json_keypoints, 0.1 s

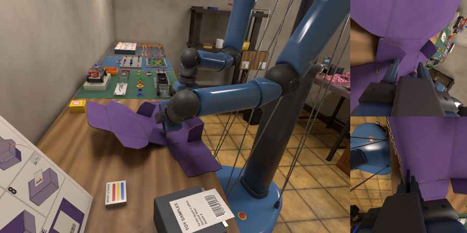R 406 -65 45, 4 0 -100, 100 0 4, 14. L 542 56 71, 0 -74 -67, 0 -67 74, 50. Base. Camera 752 642 441, -35 -80 -48, -93 37 7
{"right": {"points": [401.4, -65.5, 165.1, 389.0, -65.1, 44.6, 422.6, -65.2, 45.8]}, "left": {"points": [541.8, 144.8, 151.0, 542.4, 32.1, 96.8, 542.3, 79.1, 44.5]}, "base": [0.0, 0.0, 0.000]}

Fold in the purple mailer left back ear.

{"right": {"points": [401.8, -65.4, 164.3, 395.7, -65.1, 44.0, 416.0, -65.1, 44.7]}, "left": {"points": [527.7, 149.2, 191.0, 528.6, 37.9, 134.1, 528.8, 86.2, 83.0]}, "base": [0.1, 0.0, 0.000]}
